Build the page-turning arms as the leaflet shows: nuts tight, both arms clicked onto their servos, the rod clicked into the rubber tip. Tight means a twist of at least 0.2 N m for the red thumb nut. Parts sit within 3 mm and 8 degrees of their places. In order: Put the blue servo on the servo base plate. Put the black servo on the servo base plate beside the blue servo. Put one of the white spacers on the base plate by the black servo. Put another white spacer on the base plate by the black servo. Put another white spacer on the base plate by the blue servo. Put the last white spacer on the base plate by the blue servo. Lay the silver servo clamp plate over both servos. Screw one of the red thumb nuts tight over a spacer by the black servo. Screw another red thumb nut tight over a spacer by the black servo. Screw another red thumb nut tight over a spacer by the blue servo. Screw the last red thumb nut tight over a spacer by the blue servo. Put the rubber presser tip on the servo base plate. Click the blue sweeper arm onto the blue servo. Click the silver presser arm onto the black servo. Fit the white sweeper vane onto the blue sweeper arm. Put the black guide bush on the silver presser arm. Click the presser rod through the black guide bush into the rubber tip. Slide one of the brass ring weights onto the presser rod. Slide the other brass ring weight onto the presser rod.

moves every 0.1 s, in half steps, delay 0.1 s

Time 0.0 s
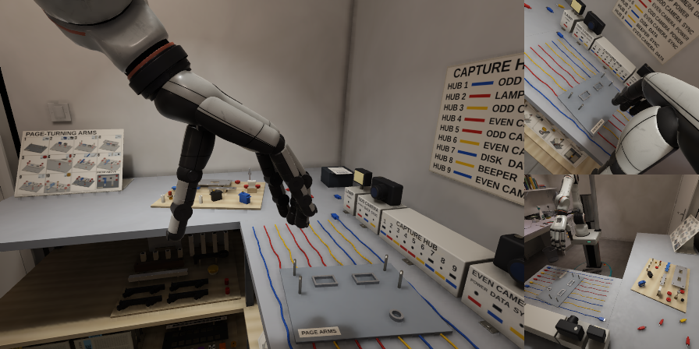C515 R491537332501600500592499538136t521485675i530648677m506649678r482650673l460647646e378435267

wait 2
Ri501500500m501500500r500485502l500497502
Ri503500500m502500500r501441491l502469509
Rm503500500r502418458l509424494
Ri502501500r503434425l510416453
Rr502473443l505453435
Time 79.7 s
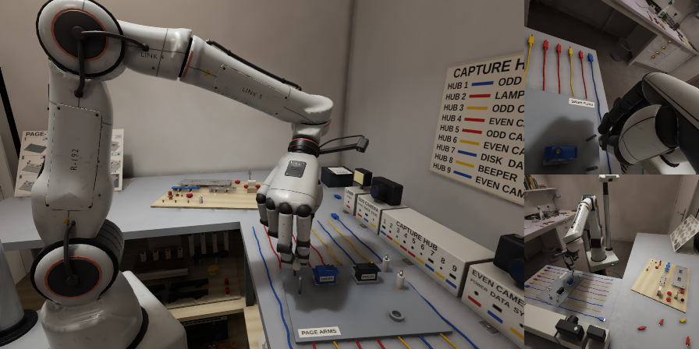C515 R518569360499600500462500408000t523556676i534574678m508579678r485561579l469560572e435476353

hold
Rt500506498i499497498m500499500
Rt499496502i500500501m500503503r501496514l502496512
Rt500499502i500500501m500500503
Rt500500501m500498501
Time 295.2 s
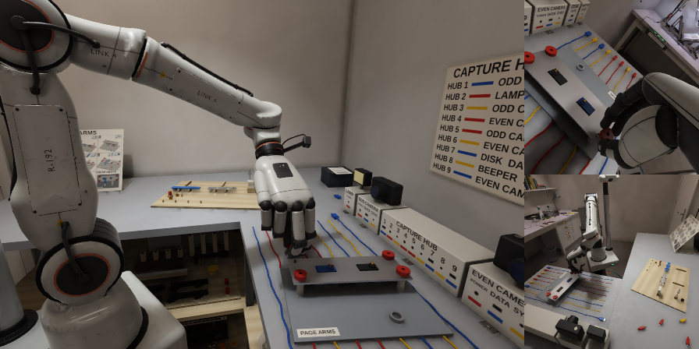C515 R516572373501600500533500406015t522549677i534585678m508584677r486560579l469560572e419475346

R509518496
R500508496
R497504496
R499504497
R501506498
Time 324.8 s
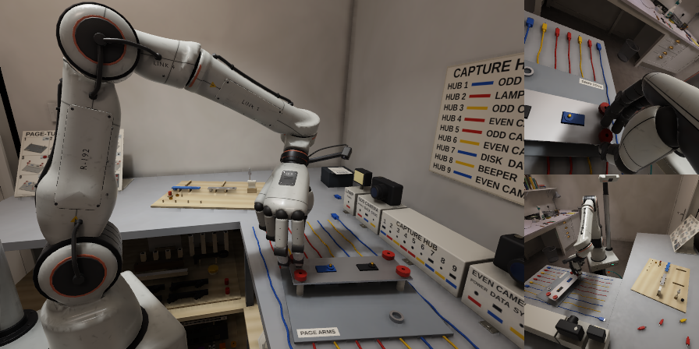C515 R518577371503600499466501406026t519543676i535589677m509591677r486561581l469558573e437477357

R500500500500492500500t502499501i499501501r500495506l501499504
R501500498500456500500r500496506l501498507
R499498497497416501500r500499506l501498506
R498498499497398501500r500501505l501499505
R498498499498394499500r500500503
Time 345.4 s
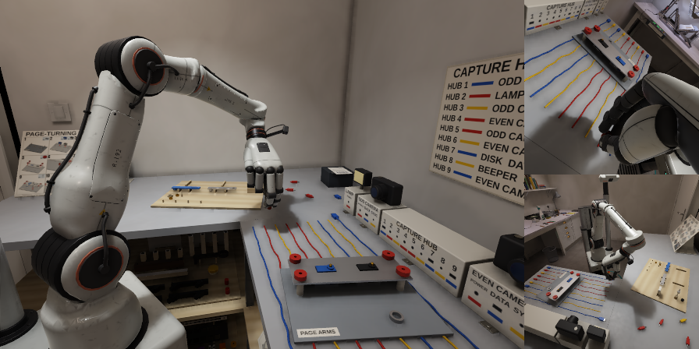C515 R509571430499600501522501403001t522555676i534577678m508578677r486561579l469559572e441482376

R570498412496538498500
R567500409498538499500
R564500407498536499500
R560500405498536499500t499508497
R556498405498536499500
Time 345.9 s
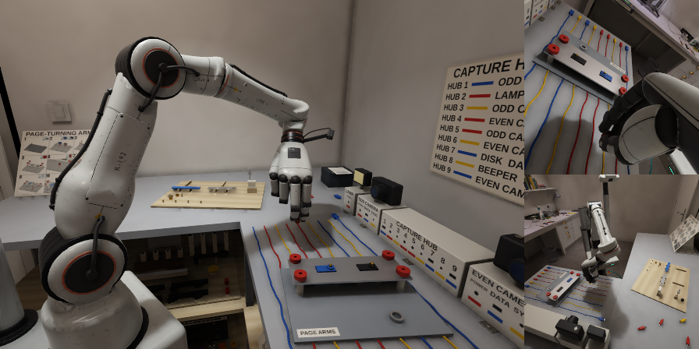C515 R526571408499600501490501401001t522555676i534577678m508578677r486561579l469559572e449484373

R554498404498536499500
R553500401498536499500
R552500403498536499500
R552498403498536499500
R553498401498536499500
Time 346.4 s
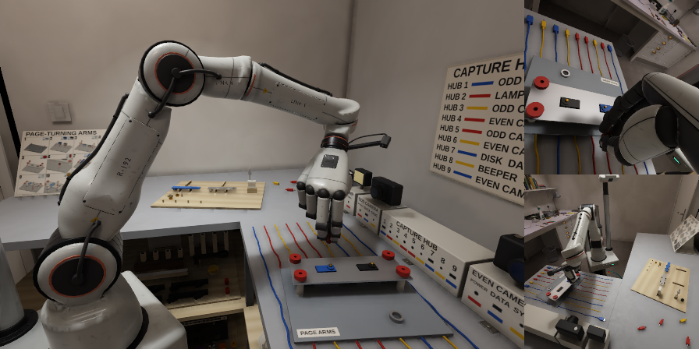C515 R541571381499600501456501410001t521555676i534577678m508579678r486561579l469559572e460487367

R551500405498534499500
R549502408498534499500
R546506414498532499500
R543514421498528499500
R534524439499522497500
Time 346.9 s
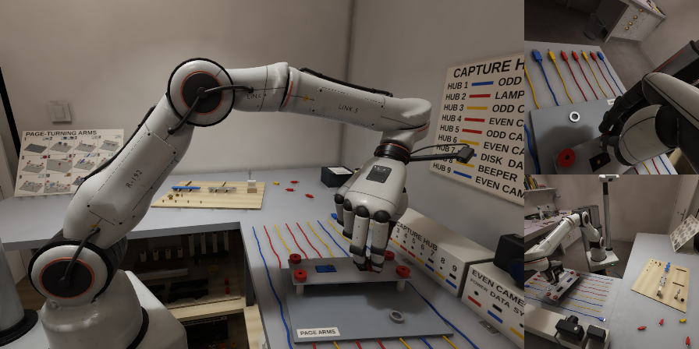C515 R555572356499600501429500430001t521555676i534577678m508579678r486561579l469559572e475496359

R522534457499516497500
R511528474499508497500
R503512490
hold
R497496501500500500500
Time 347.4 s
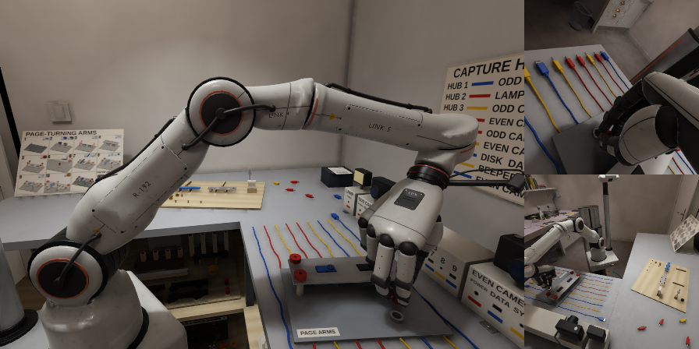C515 R561579345500600501420500439001t521555676i534577678m508579678r486561579l469559572e483502355

hold
hold
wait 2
R497498501
R495498502
hold
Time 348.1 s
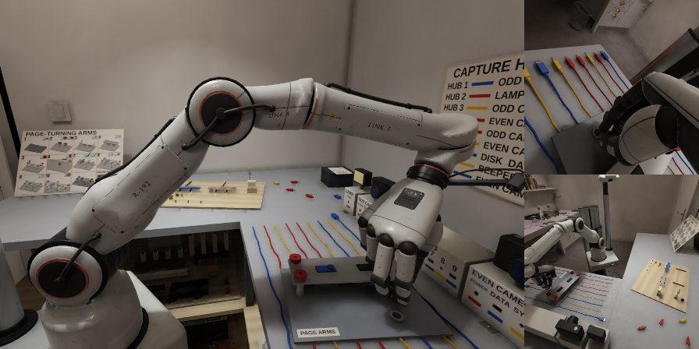C515 R561579345499600501420500439001t521555676i534577678m508579678r486561579l469559572e483502355

hold
hold
R498504495
R497510487497500501500
R497514483
R498512486497500501500
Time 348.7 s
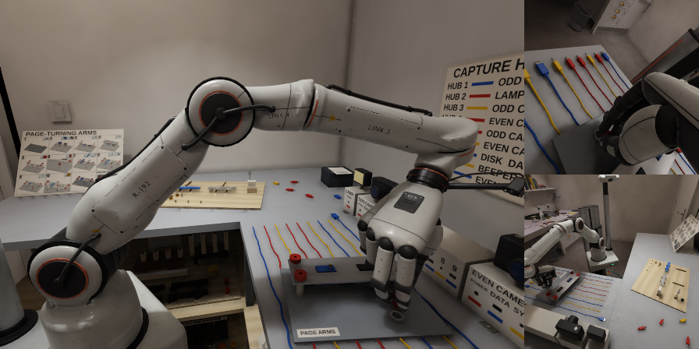C515 R561580343499600500420499439001t521555676i534577678m508579678r486561579l469559572e483502355

R497508492
R495504497
R494504499
R496504500
R497504501
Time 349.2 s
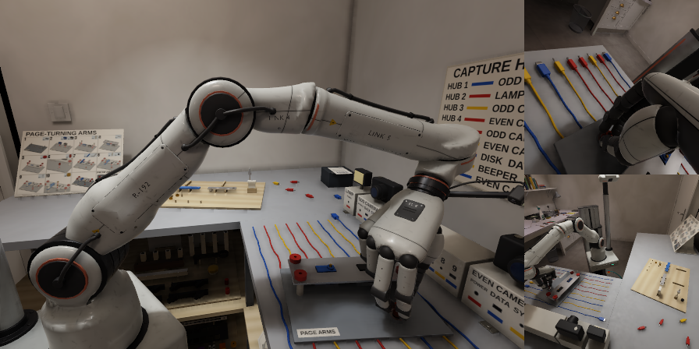C515 R560583342499600499420499439001t521555676i534577678m508579678r486561579l469559572e483502354

R498506499
R498504499
hold
hold
Rt500504499i499498499m500497499
Rt501500500i500499500m500499500
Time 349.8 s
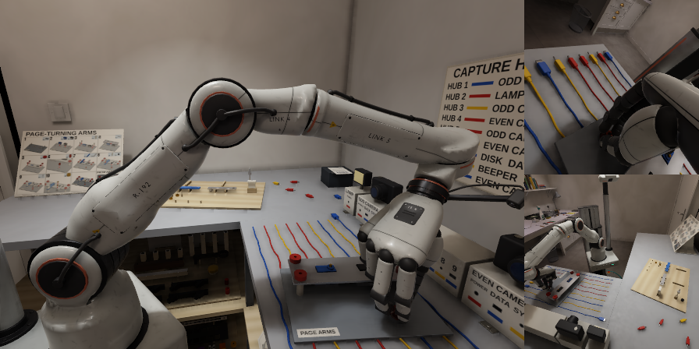C515 R560584342499600499420498440001t521555676i534577678m508579678r486561579l469559572e483502354

Rt500499500i500501500m500501500
Rt500499500i500501500m500502500
Rt499498500i500502500m500503500
Rt500497500i500503500m500503500
Rt500492500i500512500m500509500r500497504l501498505
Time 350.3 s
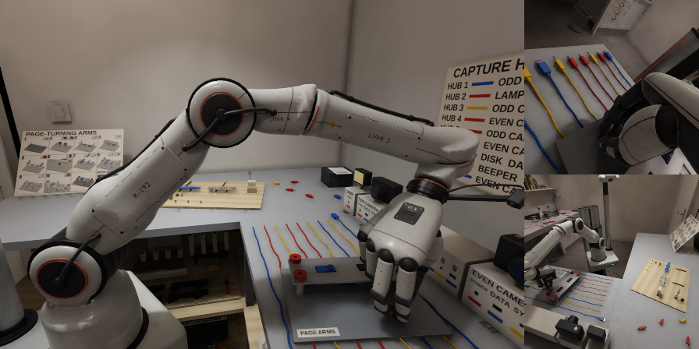C515 R560584342499600499420499440006t522553676i534579678m508581678r486561579l469559572e483502354

Ri500509500m500507500r500496505l500498505
Rr500498508l501498508
Rr500499505l501499506
Rl501499506
Rr500500503l500500503
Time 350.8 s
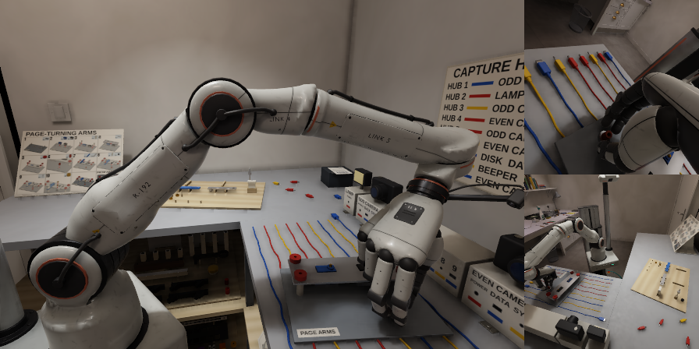C515 R560584342499600499420499440023t522545676i534589678m509589678r486558588l469556581e483502354

Rr500500503l501500502
Rr500500503l501500501
Rr500500503
R497486501t500494500i500506500m500506500
R497462501
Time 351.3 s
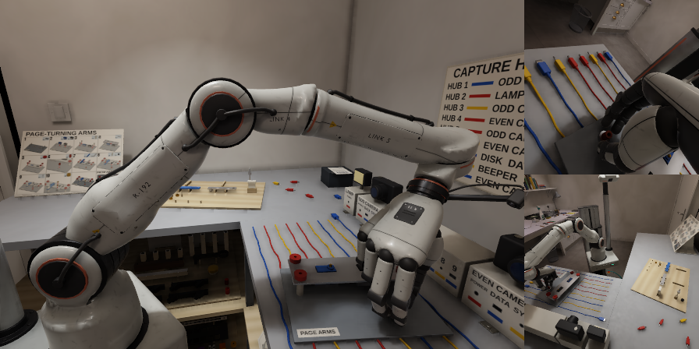C515 R560584342499600499420499440023t522545676i534589678m509589678r486557592l470556584e483502354

R491444509501494498500
R477440522500484500500
R462448539500474500500
R450464549498468499500
R446478553498464499500
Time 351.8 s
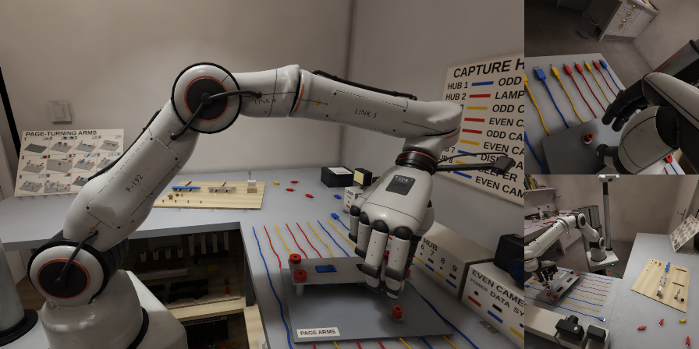C515 R556572346499600500428499431035t522539676i534595678m509595678r486557593l470556584e476495356

R448490554499464502500
R448494554501464503500
R446496553502464501500
R446496553500464500500
R448498554500464500500
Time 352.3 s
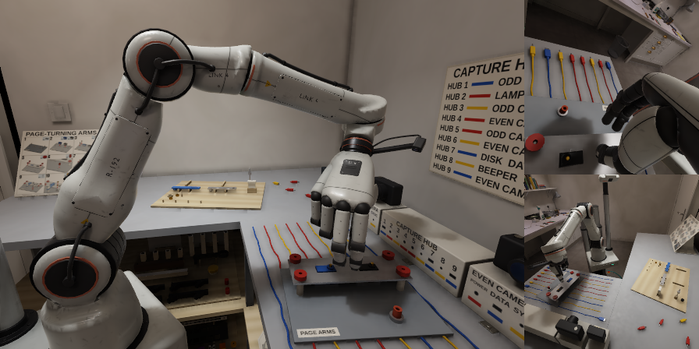C515 R542569362500600500456500410035t522539676i534595678m509595678r486557593l470556584e456484360

R448500554500464500500
R448498552501464503500
R448498552501464503500
R448498552502464501500
R448498554502464501500
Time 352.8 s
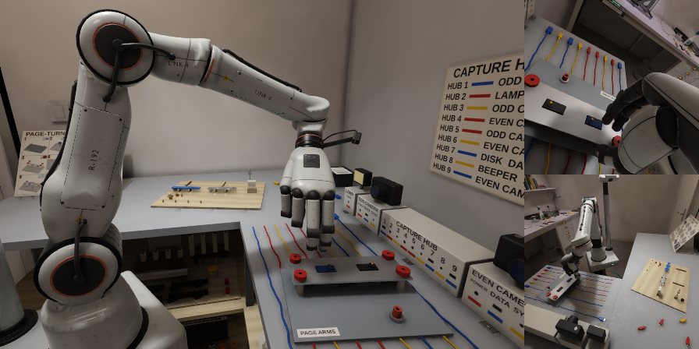C515 R528569377500600499491499400035t522539676i534595678m509595678r486557593l470556584e440478359

R448498554502464501500
R450500553502464501500
R450500553502464501500
R448498552502464501500
R448498552502464501500
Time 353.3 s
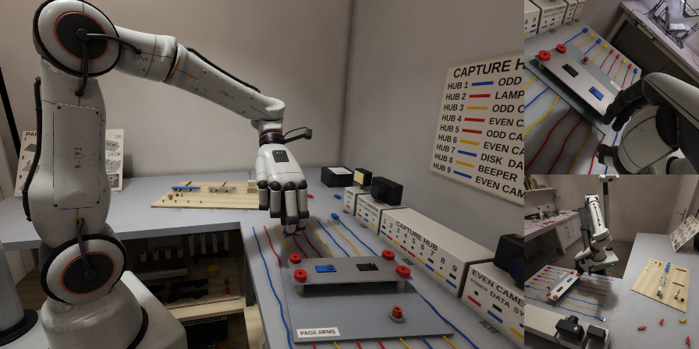C515 R514569392501600499526499403035t522539676i534595678m509595678r486557593l470556584e428476355

R450498553502464501500
R450500553502464501500
R450500553504464502500
R450500553503464504500
R451498551501464503500
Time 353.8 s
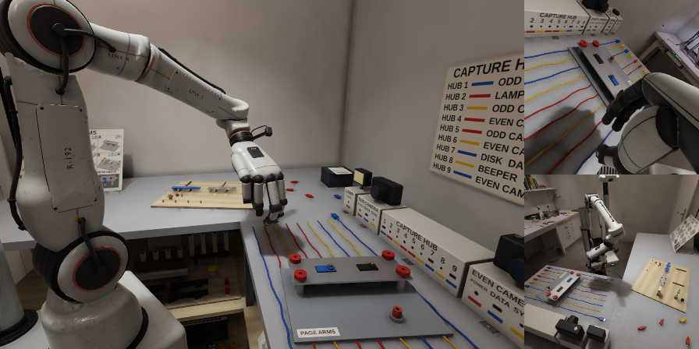C515 R500569407501600499557499418035t522539676i534595678m509595678r486557593l470556584e421475349

R450498553502462501500
R450498553504462502500
R450500553504464502500
R463498542504472502500
R484498519
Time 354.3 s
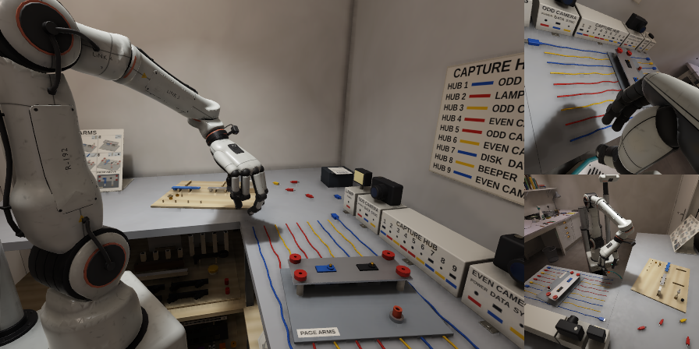C515 R486569422501600499582499443035t522539676i534595678m509595678r486557593l470556584e419475345

hold
R502500496502500501500
hold
hold
hold
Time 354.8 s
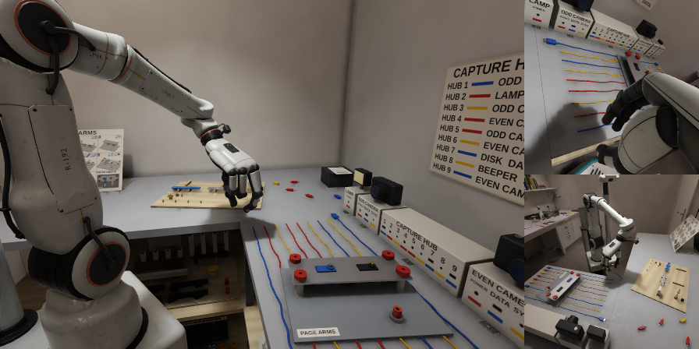C515 R483569424501600500586499448035t522539676i534595678m509595678r486557593l470556584e418475344

hold
R503500499
hold
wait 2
R480500521500484500500
R458500546500468500500
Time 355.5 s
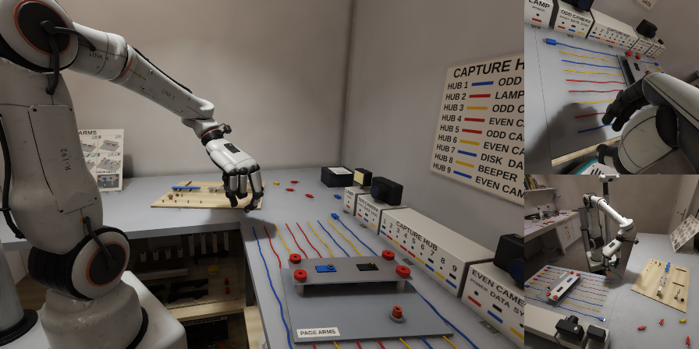C515 R484569424501600500586500448035t522539676i534595678m509595678r486557593l470556584e418475344

R448498554500462500500
R449498555502462501500
R450498553502462501500
R450500553501462503500
R450500553501464503500
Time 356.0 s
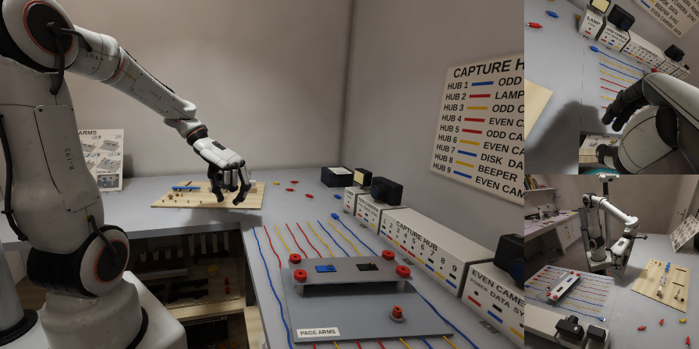C515 R471569438501600499598499479035t522539676i534595678m509595678r486557593l470556584e419475343

R449498555504462502500
R449498555504462502500
R450498553502462501500
R450500553501462503500
R449498555503462504500
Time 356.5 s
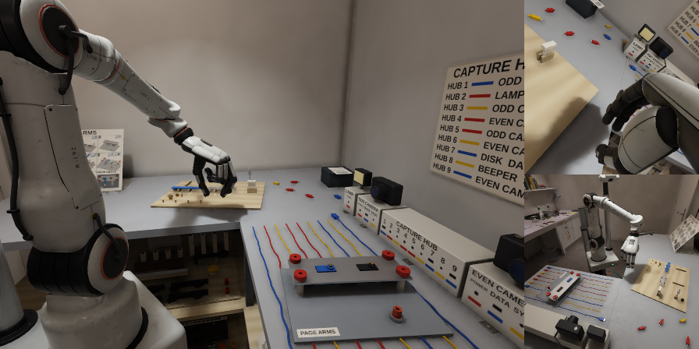C515 R457569453501600499599499514035t522539676i534595678m509595678r486557593l470556584e420475345

R449498555504462502500
R449498555504462502500
R450498553504462502500
R450496553504462502500
R450498553504462502500
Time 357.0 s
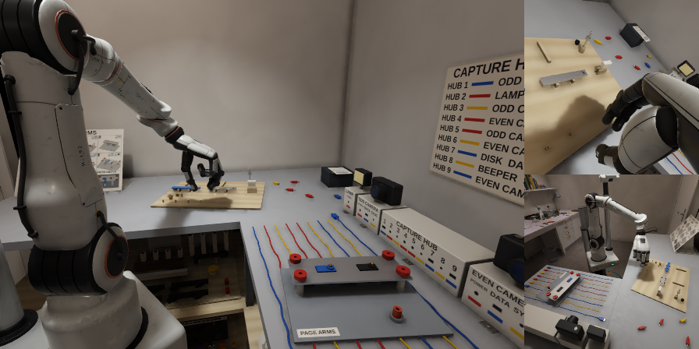C515 R441569470501600500586499551035t522539676i534595678m509595678r486557593l470556584e419475350

R449498555501462503500
R450498553501464503500
R449498555504462502500
R452498554504462502500
R452496554504462502500
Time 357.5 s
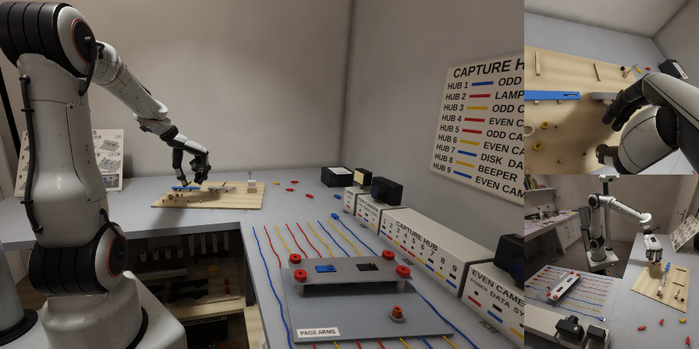C515 R427569485501600499563500578035t522539676i534595678m509595678r486557593l470556584e419475358

R449498555504462502500
R450498553503464504500
R450500553503464504500
R451502556504462502500
R452508554504462502500
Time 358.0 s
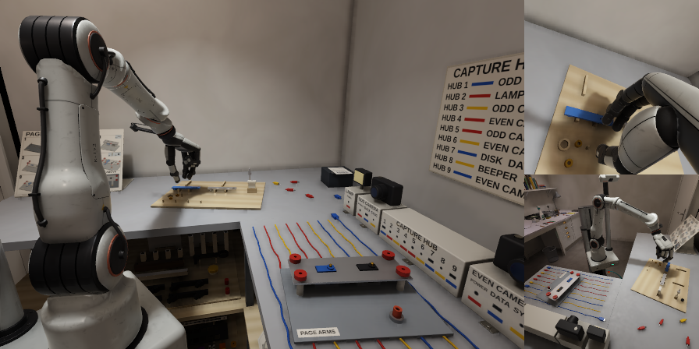C515 R413569500501600499532500595035t522539676i534595678m509595678r486557593l470556584e417478369

R454514551503464504500
R464526540503472504500
R476534528504482505500
R488522514504490505500
hold
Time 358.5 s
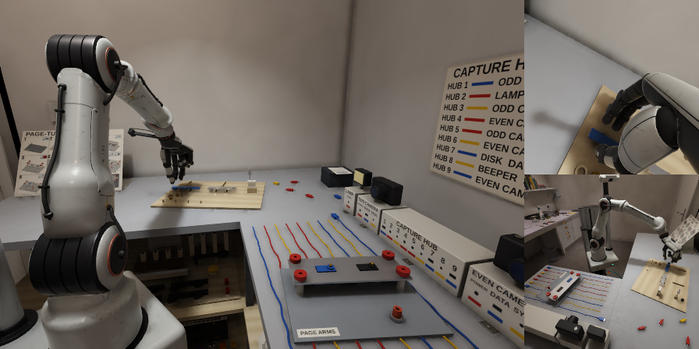C515 R403576511500600500506500600035t522539676i534595678m509595678r486557593l470556584e416481379

R501498498502500501500
hold
hold
R497514501
R495528504
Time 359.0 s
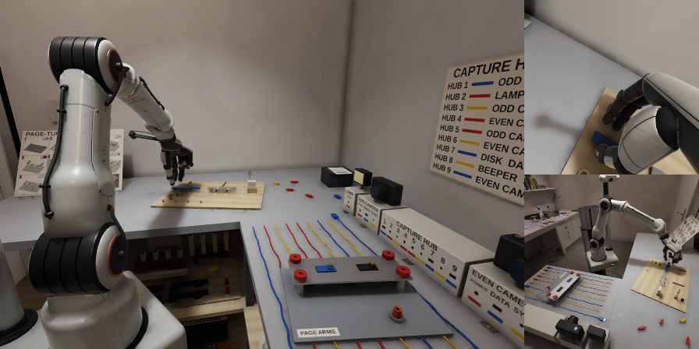C515 R402576512500600501505499600035t522539676i534595678m509595678r486557593l470556584e416481379

R495534504498500499500
R499528502
R501516498
hold
hold
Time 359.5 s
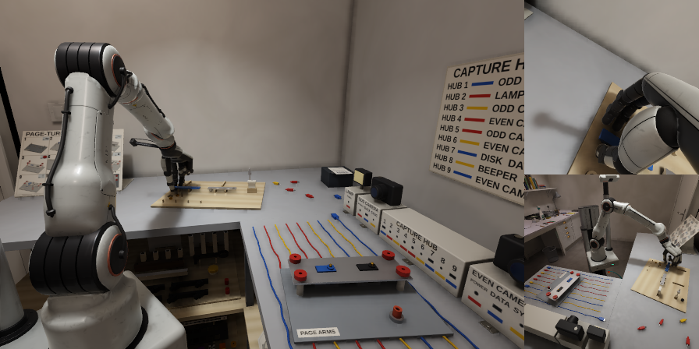C515 R402584513500600500505500600035t522539676i534595678m509595678r486557593l470556584e416482383

hold
hold
Rt500505500i500495500m500495500
hold
Ri500495500m500495500
Rt500503500i500495500m500495500
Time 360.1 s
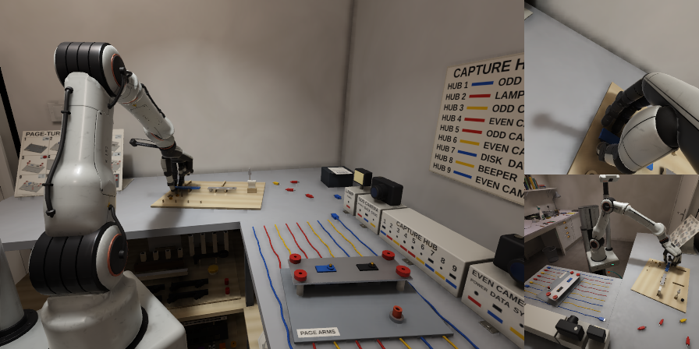C515 R402584513500600500505500600026t522543676i534590678m509590678r486557593l470556584e416482383

Rt500503500i500495500m500495500
Ri500495500m501500500
Rt499503500i500495500m500501499
Rt500502499i499498499m500496498
Rt501512497i499495498m499491497r500500497l500500498
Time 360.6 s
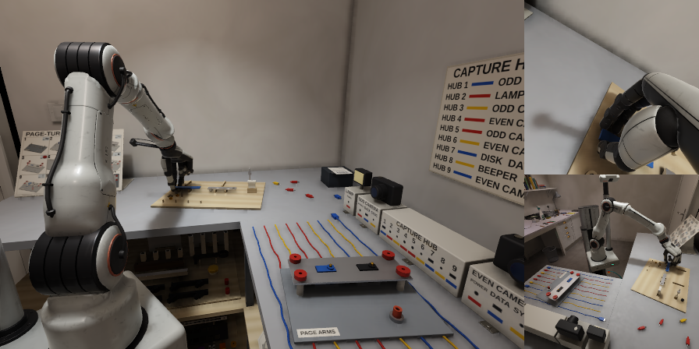C515 R402584513500600500505500600019t521546677i534584679m509589678r486557593l470556584e416482383

Rt503520494i498492497m499488496r500500496l501500496
Rt503520493i498490496r500500496l501501496
Rt503521493i498488496m500489496r500500496l501501496
Rt503520493r500500496l501501496
Rr500501496
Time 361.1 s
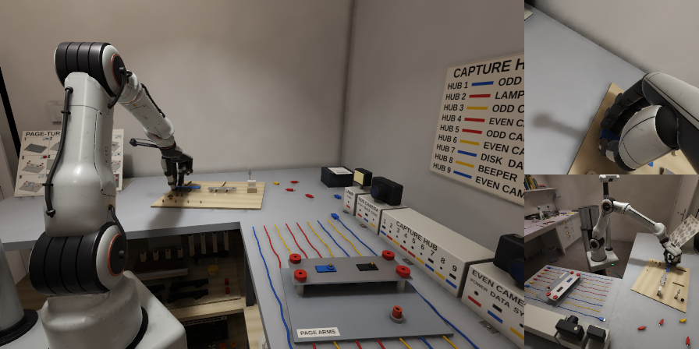C515 R402584513500600500505500600015t521549675i534584678m509586678r486557588l470557579e416482383

Rr500501496l500501497
R501486498
R502464496r499501496l500501497
R508442493500502500500t502517494i498489496m499490496l500501497
R520428488500506500500t502514496i498491497m499492497r500502497
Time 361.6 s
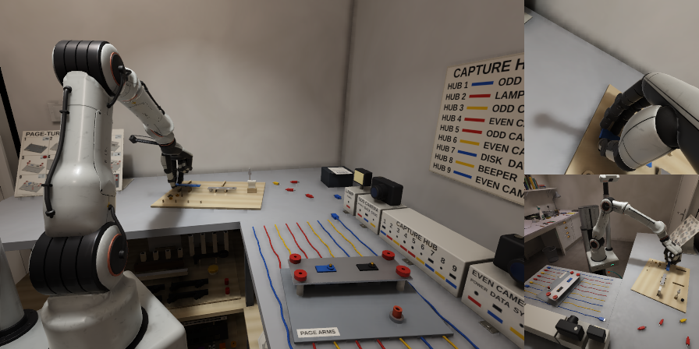C515 R402577512500600500506500600015t522549675i534584678m509585678r486558581l469559573e416481380

R538432479500510500500l500501499
R558444465500512500500r500502499
R575462455500516500500t502518495i498490497r499502499
R587478448500520500500t502520493i498489496m500491496
R591490445498522499500t502521493i498488496
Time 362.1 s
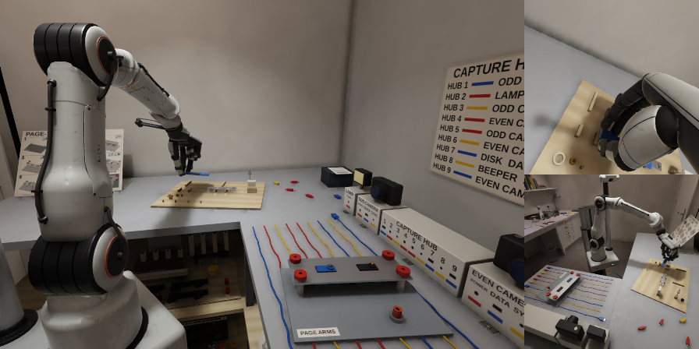C515 R417565504500600501518499598015t522548676i533584678m509585678r486561579l469560572e419478370

R596496444498522499500t502522493i498486496m499489496
R597500442498522499500
R597500442496522498500
R596498444497522496500
R597500442499524497500
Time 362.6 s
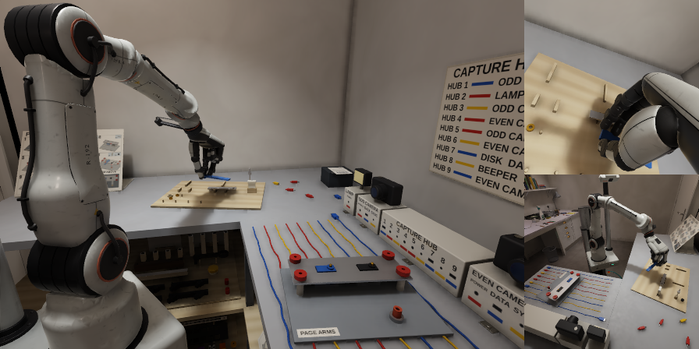C515 R443564489499600501538500593014t522548676i534583678m508584678r486561579l469560572e421475357

R594500440498524499500
R593498437496522498500
R592498435497522496500
R590500429497524496500
R586500425499524497500
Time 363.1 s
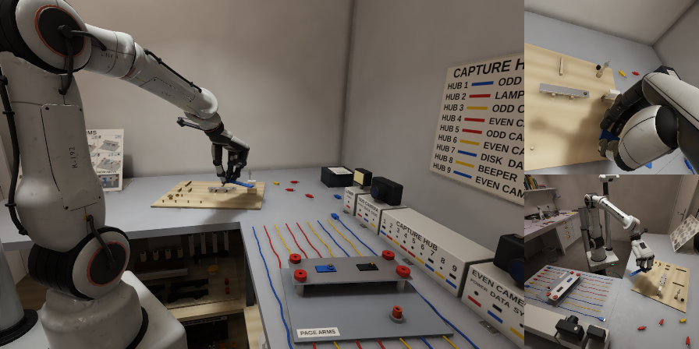C515 R471564471499600501559500581014t521548676i534583678m508584678r486561579l469560572e420475347

R582500423499524497500
R579500421497524496500
R576500418496524498500
R572498411496524498500
R568498411497524496500
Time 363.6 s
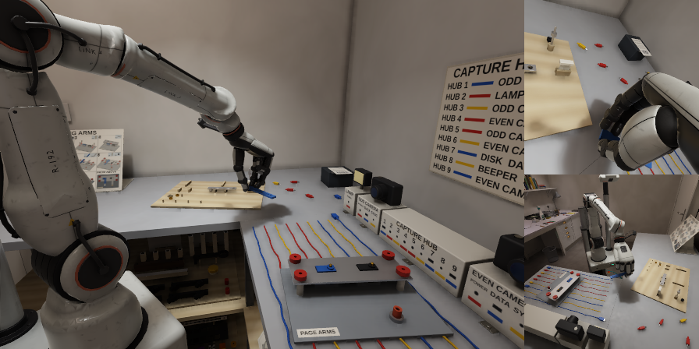C515 R490564451499600501574500567014t521548676i534583678m508584678r486561579l469560572e416475341

R563500408497524496500
R560500405496524498500
R556500403496524498500
R554500399496522498500
R550500398496522498500
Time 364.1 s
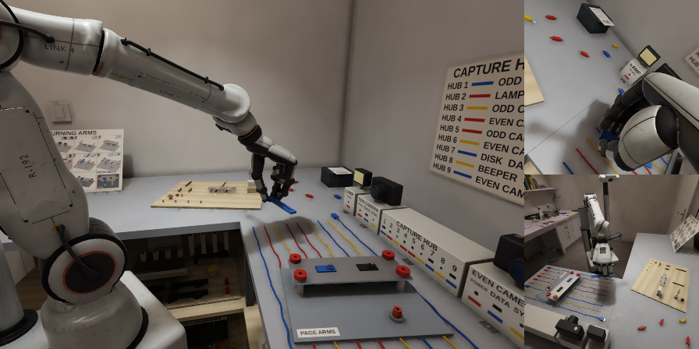C515 R507564426499600501587500549014t521548676i534583678m508584678r486561579l469560572e408476336

R547500396496524498500
R543500398496524498500
R541500398496522498500
R543500394495522497500
R542500396494522499500
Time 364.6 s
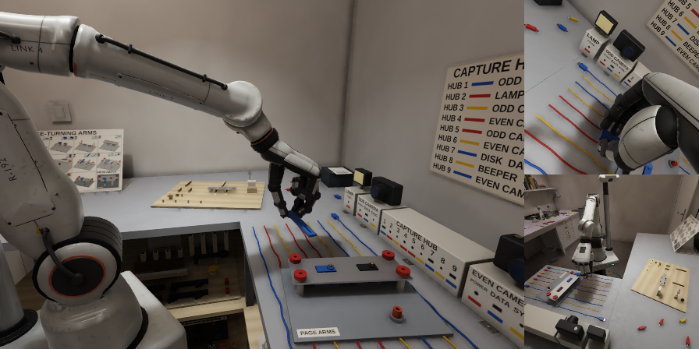C515 R519564398500600501595500530014t521548676i534583678m508584678r486561579l469560572e400478336

R541500398496522500500
R541502402496522498500
R538508409496520498500
R533514418496518500500
R528524431496516500500
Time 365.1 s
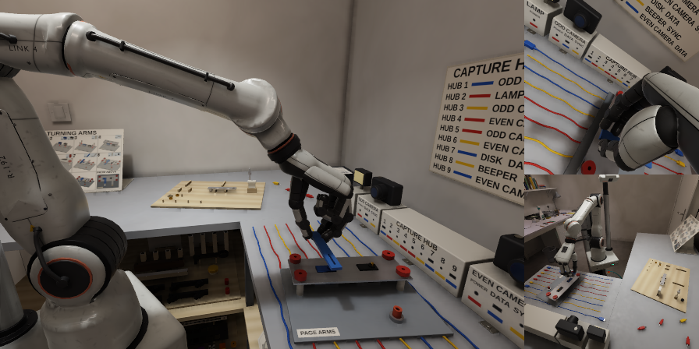C515 R530565372499600501599501511014t521548676i534583678m508584678r486561579l469560572e399477342

R521534450496512498500
R513534471
R505516489496502498500
hold
hold
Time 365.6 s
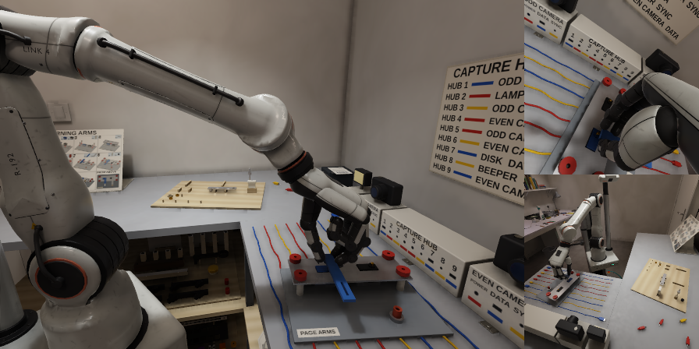C515 R534571363499600499600501504014t521548676i534583678m508584678r486561579l469560572e403476345

R503504504497502496500t502517495i498490496m500494498l500500499
R504508509496500494500t502516495i498491496
R506510514495500493500l501500500
R505510512496500494500
R504508506497500496500t502517495i499490497m500493497
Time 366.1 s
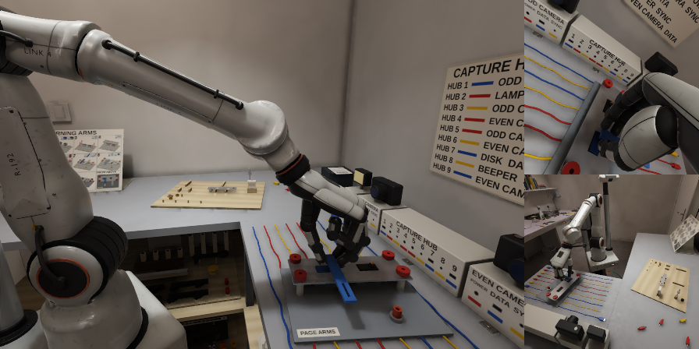C515 R535573365504600497600496503015t521548676i533583678m509585678r485561579l469560572e403476344

R504506500t502516495
R505504498
R504504497
R501506498
R498508499t503519494m499492496
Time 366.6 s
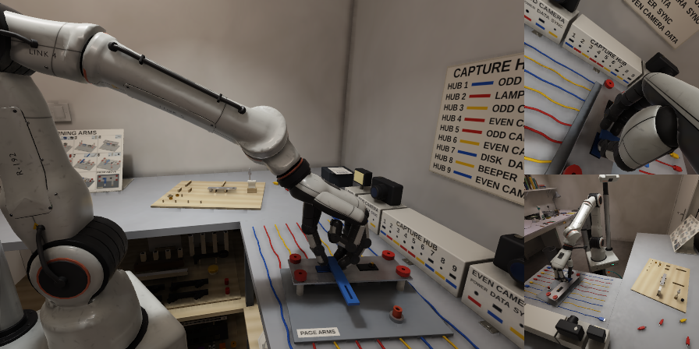C515 R536575365505600496600495503015t521548676i534583678m509585678r485561579l469560572e405476344

Rt503521493i498489496m499491496
Rt503524492i497488496m499490496
Rt502521493m500492497
Rt503523492m500491496
Rt502518495i499490497m500493497
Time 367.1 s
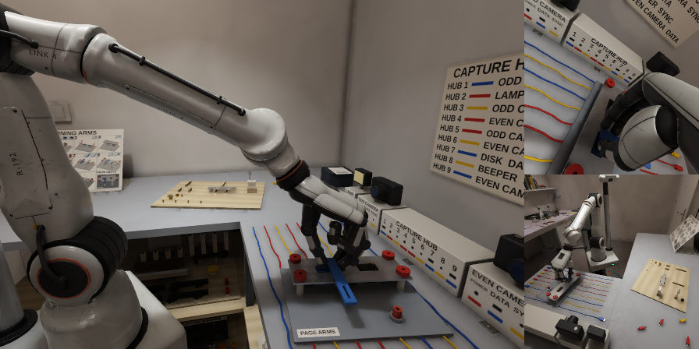C515 R536576365505600496600495503015t522548676i533583678m509584678r485561579l469560572e405476344

Rt501506499i500497499m499497499
R500498500t500499500i500501500m499500500l500500501
Rt500499500m500501500l500500501
R501500498502500501500t500499500i500502500m500502500l501500500
R500500496510498503500t500498500i500502500m500503500l501500500
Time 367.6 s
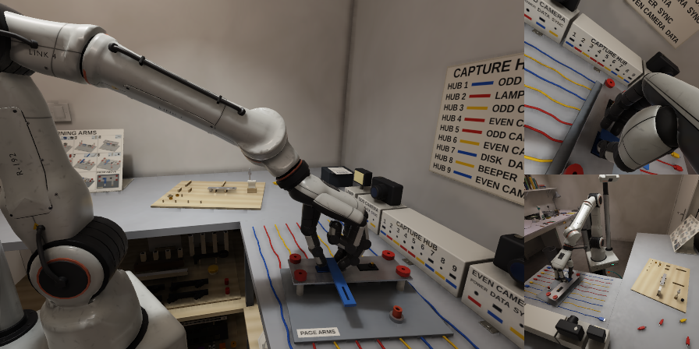C515 R536575365505600496600495503019t522545676i534585678m509586678r485561579l468560572e405476344

R501498494520496506500t500497500i500503500m500503500
R501496494524494506500i500503500m500503500r500499501l500499501
R501496494522496505500t500499500i500503500r500497504l501497504
R500496496514498503500r501495506l502496506
R501498498r500498508l501499506
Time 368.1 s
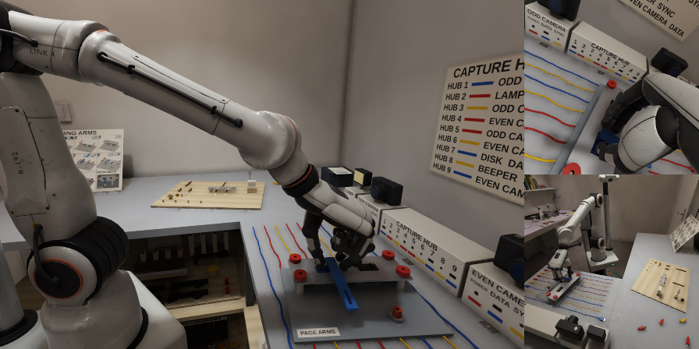C515 R536575364500599513600499507026t522543676i534589678m508590678r486558584l469556576e406476347

Rl501499504
Rr500500503
Rr500500503l500500502
Rr500500503l500500503
Rr500500503
R497500501r500500503l501500502
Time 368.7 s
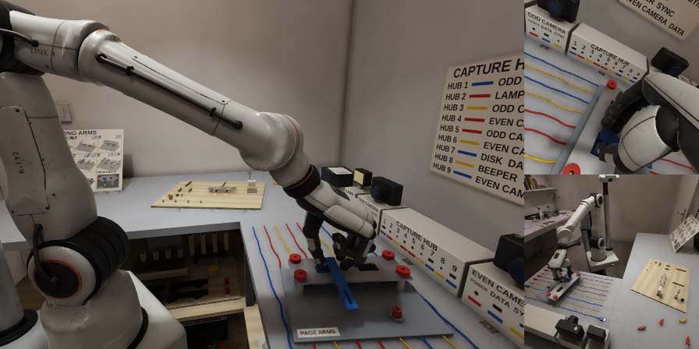C515 R536575364500599514600499506026t522543676i534590678m508590678r486557591l469556582e407476347

Rl501500502
hold
hold
R500500500500498500500
R500498500498494499500
R501498498
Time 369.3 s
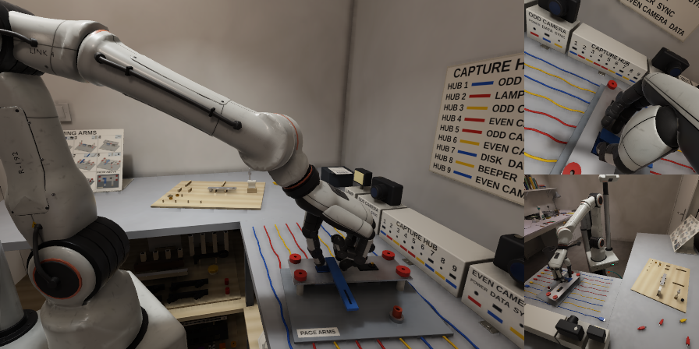C515 R536575364500599513600499507026t522543676i534590678m508590678r486557594l470555585e406476347

hold
R500500500
hold
Rt500502500i500497500m501496499
Rt500505500i500494500m501494499
Ri500494500
